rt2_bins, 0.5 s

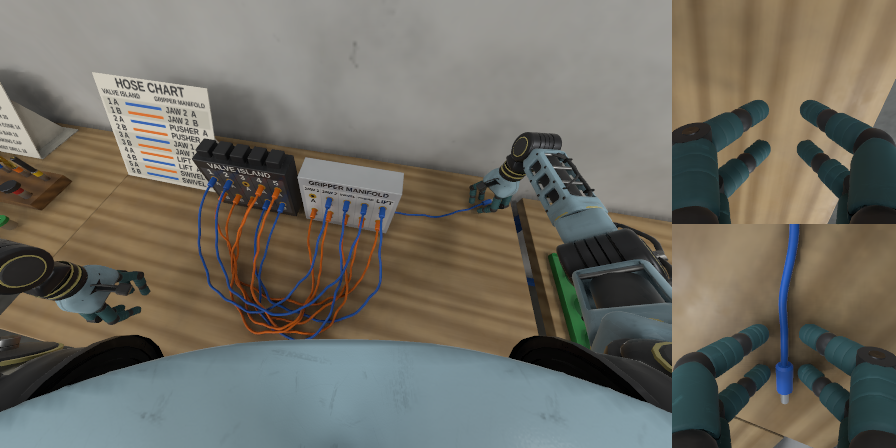R 537 -461 865, 0 0 -100, 93 36 0, 22, tips 19 -19 131, 19 19 131, -19 20 131, -19 -19 131. L 226 454 932, 1 0 -100, -100 8 -1, 23, tips 19 20 131, 19 -19 131, -19 -19 131, -19 19 131. Base. Head 0 60. Camera 120 0 1445, 51 0 -86, 0 -100 0

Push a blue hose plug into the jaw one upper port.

0 128 128 128 128 128 128 224 128 132 128 128 124 128 128 125 128 128 131 128 128 128 128 128 128 128 203 128 128 128 128 128 128 128 128 128 128 128 128 128 128 128 128 128
